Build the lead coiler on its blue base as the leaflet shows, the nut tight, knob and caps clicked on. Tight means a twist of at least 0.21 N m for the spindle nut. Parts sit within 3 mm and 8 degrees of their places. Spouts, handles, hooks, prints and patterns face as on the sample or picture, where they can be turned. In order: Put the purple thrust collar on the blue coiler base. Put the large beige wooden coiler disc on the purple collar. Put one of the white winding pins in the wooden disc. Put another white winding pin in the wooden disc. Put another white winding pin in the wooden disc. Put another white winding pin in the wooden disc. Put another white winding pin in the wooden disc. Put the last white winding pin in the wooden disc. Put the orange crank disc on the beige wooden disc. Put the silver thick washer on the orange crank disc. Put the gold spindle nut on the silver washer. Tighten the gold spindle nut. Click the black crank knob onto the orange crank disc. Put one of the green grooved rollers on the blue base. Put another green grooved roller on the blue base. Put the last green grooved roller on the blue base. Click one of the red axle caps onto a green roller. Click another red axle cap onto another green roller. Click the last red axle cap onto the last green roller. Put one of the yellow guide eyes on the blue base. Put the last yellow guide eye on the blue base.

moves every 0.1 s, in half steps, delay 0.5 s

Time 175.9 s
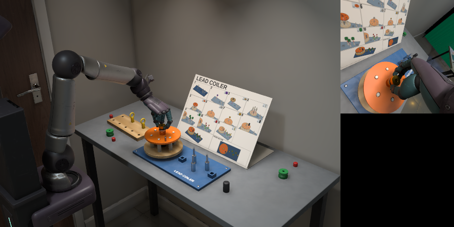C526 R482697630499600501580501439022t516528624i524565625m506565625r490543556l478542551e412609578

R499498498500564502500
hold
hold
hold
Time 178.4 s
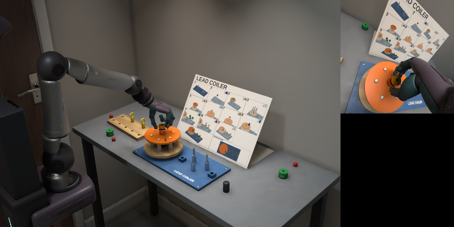C526 R481697629499600499590501543032t515523624i524570625m506570625r490540564l479538558e398605564

R500498500502378499500
R500498498502366499500
R501498496502362500500
R501500496500360500500
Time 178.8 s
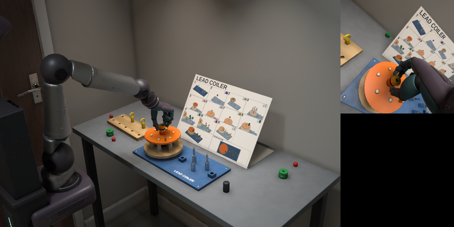C526 R482697629499600499562501578032t515523624i524570625m506570625r490540566l478538559e407607556

R500500498500362500500t500504500i500495500m500496500
R500502498500362500500
R498502500498378501500i500495500m500496500
R498502500498416501500t499500500i500499500m500496500
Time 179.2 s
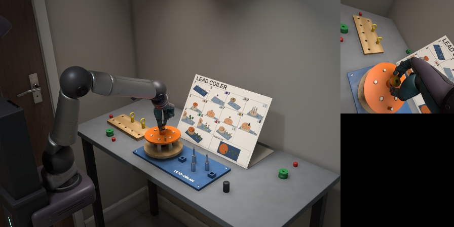C526 R482697630501600500488500599032t515523624i524570625m506570625r490540566l478539560e430618542

R498500500498472500500t500501500i499498500m501500500
R496500499498542500500t500509498i499495499m500497499r500501498l501500499
R497500497498594500500t501517496i499491498m500495498r500500497l501500497
R497500497500626500500t502518495i499491497m500493497
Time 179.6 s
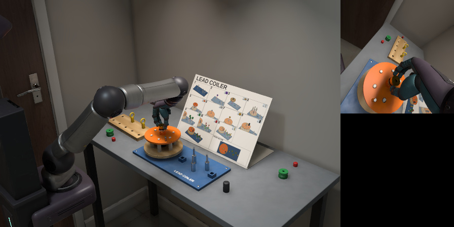C526 R482697629500600501422500563026t516526624i524567626m506567625r490540566l478539560e452634546

R498500500500638500500t503519495i499490497m500492497r500500497
R498500500500640500500t504518495i498491497r500500497l501500498
R498500500500642500500l501500498
R498500500500642498500t505518494r500500497l500500498
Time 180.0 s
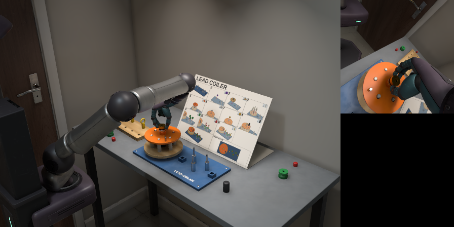C526 R482697629500600500420500560024t514527624i524566626m506566625r490540565l479539559e450633546

R499500498500636498500l500500498
R499500498500618498500
R499500498500600498500t504518495r500501498l500501498
R498500500500588498500
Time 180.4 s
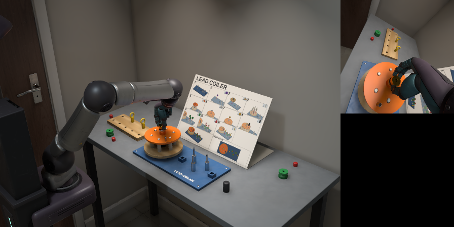C526 R482697629500600499494501600023t514528624i524565625m506566625r490540561l479539555e429617543

R498500500500582498500
R498500500500580498500r500501498l500501499
R498500500500578498500
R498500500500580500500e491500529
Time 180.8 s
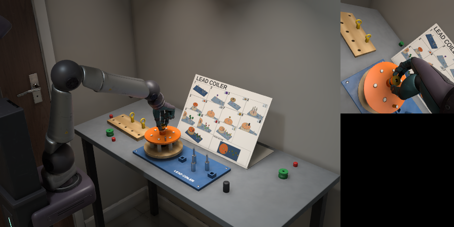C526 R482697629499600499554501584023t515528624i524565625m506565625r490540559l479539554e406606558

R498500500500586500500r499502499l500501499
R500498500500596498500
R500500500499608498500
R500498500499622498500
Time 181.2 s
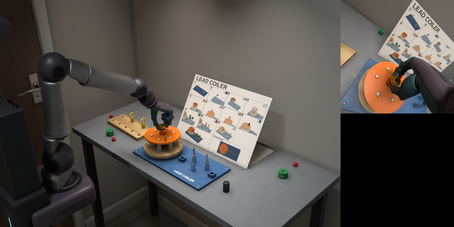C526 R482697629499600499586501550023t515528624i524565625m506565625r490541557l478541552e398605565

R500500500499632498500
R500500498499638498500
R500500498498640500500
R500500498498642500500
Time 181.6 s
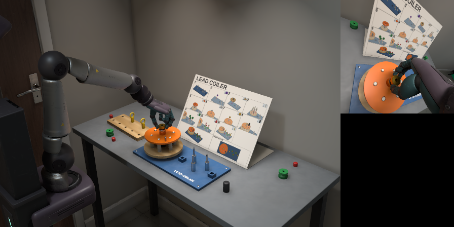C526 R482697629499600500600501495023t516528624i524566625m506566625r490543556l478542551e401605569

R500500498498642501500
R500500498498642501500
R500498498498616501500e564548550
R499498498498574500500
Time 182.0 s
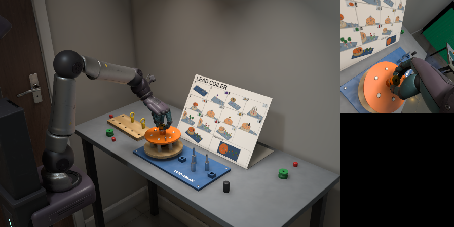C526 R482697629500600501569501428023t516528624i524565625m506565624r490543556l478542551e414610581

hold
hold
hold
hold
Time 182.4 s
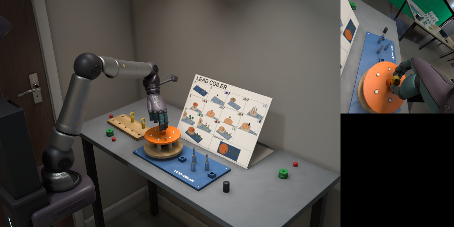C526 R482697630500600501506501400023t515528624i524565625m506565624r490543556l478542551e426618593

R500498498500498500500t502514496i499493498m499495498
R500498498500490500500t501505499i500498499m500498499
R500498498500454500500t500499500i500501500m500501500
R501498496500412500500t500497500i500503500m501503500
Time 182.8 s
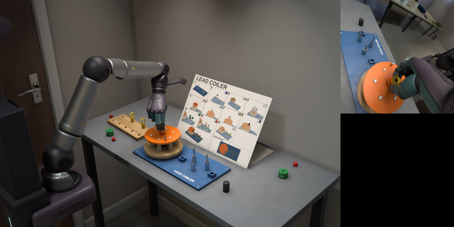C526 R482697630500600500484500401023t516528624i524565625m506565625r490543556l478542551e428620594

R499498498500380500500t500497500i500503500m500503500
R499498498500366500500
R499498498500362500500t500499500m500501500e424452421
R499498498500360500500t499499500i500501500m500501500r500499504l501498502
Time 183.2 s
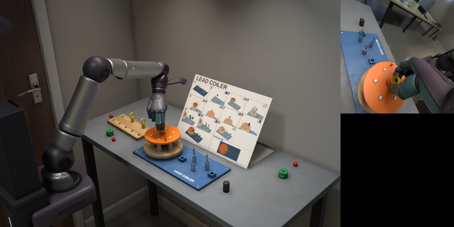C526 R482697630500600500496500400025t516526624i524567625m506566625r490543556l478542551e427619594

R498500500500360500500
R496500499500362498500r500498503l500499503
R496498499500372498500r500500502l500500502
R497498497502384499500r500498503l501498503
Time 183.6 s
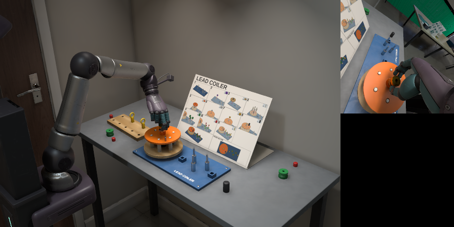C526 R482697629499600500558500418030t516524624i524569625m506569625r490543556l478542551e416611584

R499498498502396500500r500499505l501498503
R500498498502408499500m500501500r500499505l501499503e477496468
R502496499502418499500r500500502
R503498497502424499500r500500502l500500502e512502468
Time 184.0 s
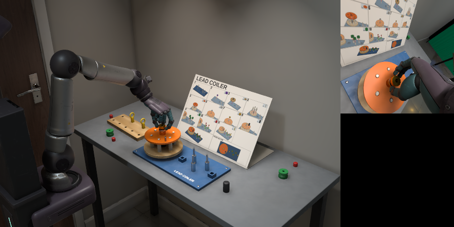C526 R482698630499600499599501483031t515523624i524570625m506569625r490541560l478540554e403606571

R502498499502424499500
R502498499500422498500
R502498499500420498500l500501501
R500496500500416500500
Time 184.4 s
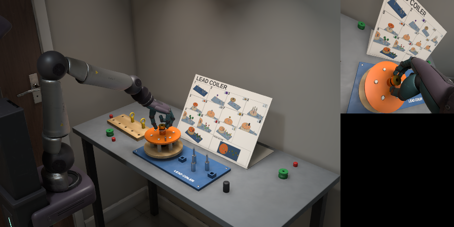C526 R482698629499600499590501543032t515523624i524570625m506570625r490540565l479539558e398605566

R500498500502400500500
R500496500502382500500
R500498498502368500500
R501498496502362500500
